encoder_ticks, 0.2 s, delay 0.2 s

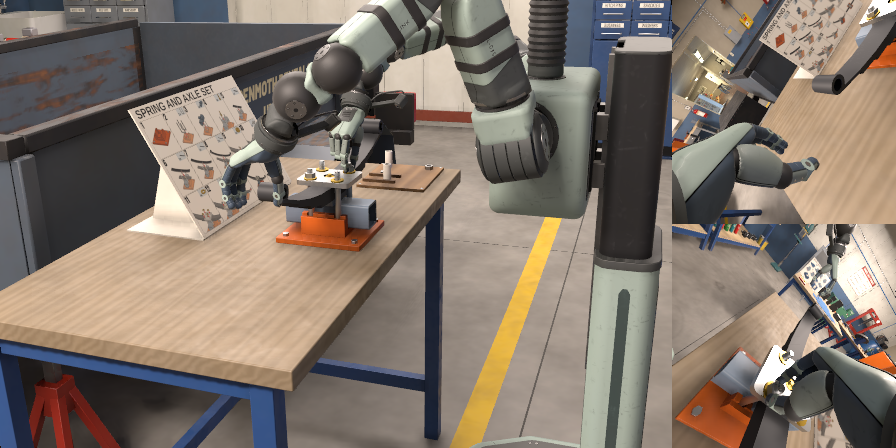R joints 124 40 65 113 35 -24 -82, 438 -50 940, 0 3 -100, 17 98 3, 5, tips 12 27 104, 13 53 105, 6 37 57, -9 34 50. L joints 168 10 -44 116 -36 -22 -38, 433 380 998, 0 -1 -100, -97 25 0, 40, tips 37 -22 103, 17 -75 105, 6 -75 107, -11 -74 102. Torso joints 634. Base. Camera -107 1451 1388, 34 -88 -34, -94 -35 -3
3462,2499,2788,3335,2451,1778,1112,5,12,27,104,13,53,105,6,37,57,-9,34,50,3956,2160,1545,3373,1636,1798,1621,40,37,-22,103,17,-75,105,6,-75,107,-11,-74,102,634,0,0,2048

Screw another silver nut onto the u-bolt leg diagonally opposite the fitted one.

3527,2446,2815,3494,2608,2116,1678,0,15,45,98,16,35,98,6,38,53,-9,34,48,3956,2159,1545,3373,1637,1798,1622,40,37,-22,103,16,-74,105,6,-74,107,-11,-75,103,634,0,0,2048
